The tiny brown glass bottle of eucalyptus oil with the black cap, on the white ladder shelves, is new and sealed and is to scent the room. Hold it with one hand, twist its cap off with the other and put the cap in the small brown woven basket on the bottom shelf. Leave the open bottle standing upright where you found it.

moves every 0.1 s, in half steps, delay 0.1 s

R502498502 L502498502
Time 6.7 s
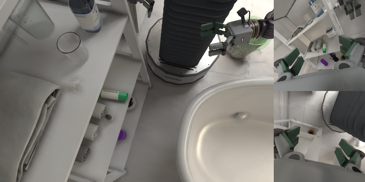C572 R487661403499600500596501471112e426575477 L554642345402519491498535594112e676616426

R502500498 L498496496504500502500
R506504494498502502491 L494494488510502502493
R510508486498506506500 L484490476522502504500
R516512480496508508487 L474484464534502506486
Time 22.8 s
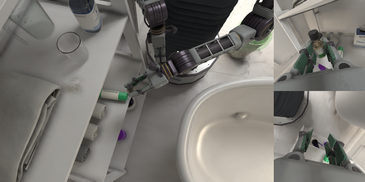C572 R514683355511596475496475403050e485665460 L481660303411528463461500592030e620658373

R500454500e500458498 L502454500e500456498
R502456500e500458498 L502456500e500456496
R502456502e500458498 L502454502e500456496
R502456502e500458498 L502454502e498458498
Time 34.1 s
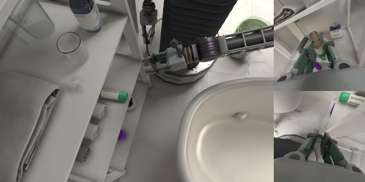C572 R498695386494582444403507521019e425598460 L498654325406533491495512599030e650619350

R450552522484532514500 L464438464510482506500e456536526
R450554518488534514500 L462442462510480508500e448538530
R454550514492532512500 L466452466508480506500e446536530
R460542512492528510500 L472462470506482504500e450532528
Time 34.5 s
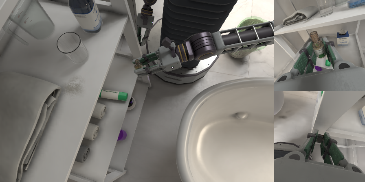C572 R488708390473574439409502542019e430606462 L490641318406529482483504598030e641626355

R472528508496520508500 L480474478504488504500e460522522
R484516506498512506500 L488484486502492504500e474514514
R496506504 L496490494
R500500502 L502496500500498500500
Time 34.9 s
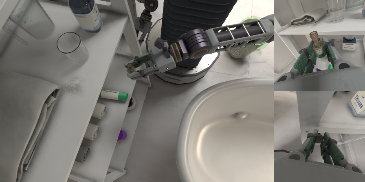C572 R481715392459570441417499556019e434612462 L484635313407528475473500596030e633631359

hold
hold
R502498500
R502502500 L502502500
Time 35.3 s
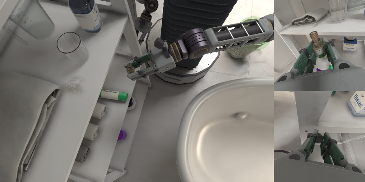C572 R481715392459569441417498556019e435613462 L484635312408528474473500596030e633631360

R502510500e498512492 L502508500e498510498
R502518502e498522492 L502518502e498522498
R500526502e498532496 L502528502e498532498
R500532500e500538500 L502532502e498536498
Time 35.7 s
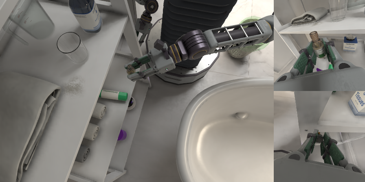C572 R481718392459570441417498556019e434615461 L484638312408528474473500596030e633634360

R502540500e502544498 L502540502e500540498
R502548500e504548498 L502546502e500542500
R500548500e504548498 L502548500e500542500
R502542500e502544498 L502542502e498542500
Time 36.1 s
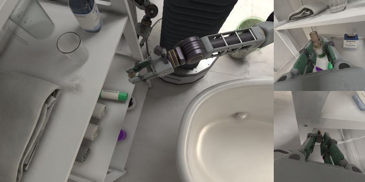C572 R481727392459569441417498556019e435624461 L484647312408528474473500596030e633642360

R502536502e500540498 L502536502e498540498
R502536502e500540500 L502534502e498540498
R500538500e500542500 L502538500e498540498
R500538500e500542500 L502536500e500540498
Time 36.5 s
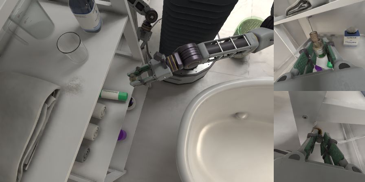C572 R481737392459569441417498556019e435633461 L484657312408528474473500596030e633651360

R502538500e500542498 L502538502e500540498
R502538502e500542498 L502536502e500540498
R500540500e500542498 L502540502e498542500
R500538500e500542500 L502538500e498542498
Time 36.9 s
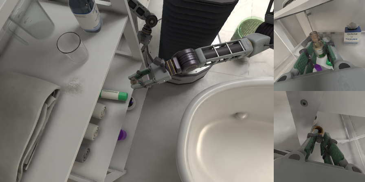C572 R481746392459569441417498556019e435642461 L484666312408528474473500596030e633660360

R502540500e500544500 L502540500e500542498
R502538502e500544500 L502536502e500542498
R502540500e500544500 L502538502e500542498
R500540500e500544498 L502540502e498542498
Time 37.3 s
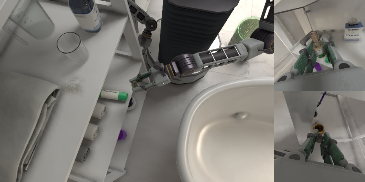C572 R481755392459569441417498556019e435652461 L484675312408528474473500596030e633670360

R500542500e500544498 L502542500e498542500
R500538502e500542500 L502538500e498542500
R502536502e500542500 L502536502e500540498
R502538500e500542500 L502538502e500540498
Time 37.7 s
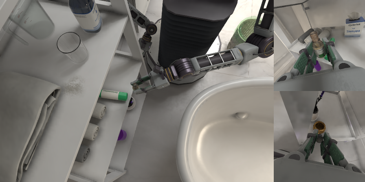C572 R481765392459569441417498556019e435661461 L484685312408528474473500596030e633679360

R500538500e500542498 L502538500e498540498
R500538500e500542498 L502536500e498540498
R500538500e500542500 L500536502e498540498
R502536500e500542500 L502536502e498540498
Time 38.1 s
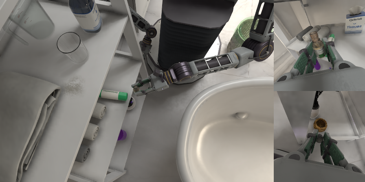C572 R481774392459569441417498556019e435670461 L484694312408528474473500596030e633688360

R502536502e500542500 L502538502e500540500
R500534502e498540500 L502534500e500540498
R500528500e496536500 L502526500e498540496
R500518500e496526500 L502516500e498528496
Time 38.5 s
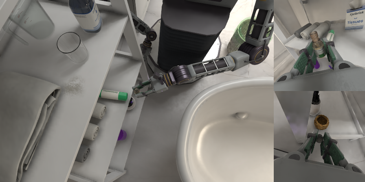C572 R481781392459569441417498556019e435679461 L484701313408528474473500596030e633697360

R500510500e500516500 L502510502e498514498
hold
hold
hold
